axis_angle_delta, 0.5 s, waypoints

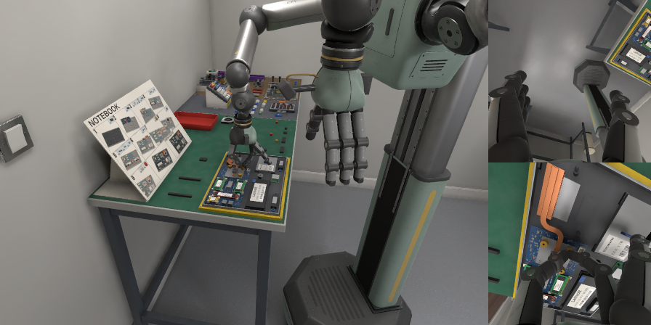R 465 -123 49, 1 0 -100, -100 -8 -1, 0, tips 0 -10 145, 23 93 137, 0 4 145, -23 92 138. L 396 362 359, 0 0 -100, 1 -100 0, 126, tips 0 76 145, 23 -74 147, 0 -74 147, -23 -74 147. Base. Camera 615 798 620, -14 -84 -52, -99 17 0

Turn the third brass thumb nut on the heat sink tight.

right position: -0.2 0.1 -1.2; rotation: 0.00 0.01 -1.00 30.3; thumb: 0.0 0.5 -0.2; index: 0.0 0.3 -0.3; middle: 0.0 -0.2 -0.1; ring: 0.0 0.3 -0.2
left position: -0.1 0.0 0.1; rotation: 0.98 -0.19 0.06 0.1
base: 0.0 0.0 0.0
